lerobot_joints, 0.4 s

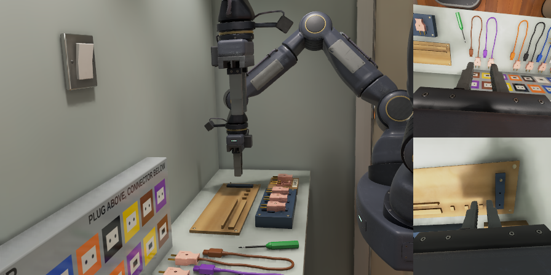R joints 5 40 7 92 -30 53 19, 511 -217 70, -1 2 -100, 2 -100 -2, 15. L joints -15 7 -9 88 -19 88 7, 413 269 327, -1 0 -100, 0 100 0, 30. Torso joints 515. Base. Camera 269 1054 417, 25 -95 -18, -97 -25 -5
{"right_j1.pos": 4.9, "right_j2.pos": 40.2, "right_j3.pos": 6.8, "right_j4.pos": 91.6, "right_j5.pos": -30.1, "right_j6.pos": 52.8, "right_j7.pos": 18.8, "right_grip.pos": 14, "left_j1.pos": -14.8, "left_j2.pos": 7.4, "left_j3.pos": -9.4, "left_j4.pos": 87.5, "left_j5.pos": -18.6, "left_j6.pos": 87.6, "left_j7.pos": 6.6, "left_grip.pos": 27, "t1.pos": 515.1, "forward.pos": 0.0, "left.pos": 0.0, "turn_left.pos": 0.0}

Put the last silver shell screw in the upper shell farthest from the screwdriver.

{"right_j1.pos": 8.6, "right_j2.pos": 45.5, "right_j3.pos": 5.8, "right_j4.pos": 82.7, "right_j5.pos": -30.0, "right_j6.pos": 54.4, "right_j7.pos": 13.3, "right_grip.pos": 14, "left_j1.pos": -14.8, "left_j2.pos": 7.3, "left_j3.pos": -9.4, "left_j4.pos": 87.5, "left_j5.pos": -18.6, "left_j6.pos": 87.6, "left_j7.pos": 6.7, "left_grip.pos": 27, "t1.pos": 515.0, "forward.pos": 0.0, "left.pos": -0.1, "turn_left.pos": 0.0}
